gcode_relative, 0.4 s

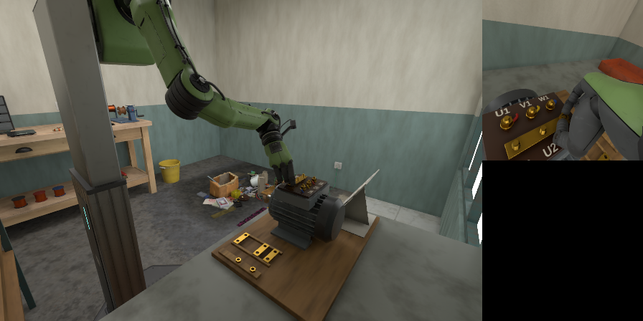R 264 -548 187, 14 -31 -94, -76 -64 10, 2, tips 18 35 105, 18 58 108, 6 45 63, -10 44 56. Base. Camera -271 -862 469, 68 66 -32, 70 -72 -1

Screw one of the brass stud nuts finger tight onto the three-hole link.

G91 G1 X0.0 Y-0.3 Z-0.2 A-2.2 B-1.7 C-11.6 S0.0
M100 (thumb) -0.5 -1.8 1.0
M100 (index) -0.6 2.5 1.6
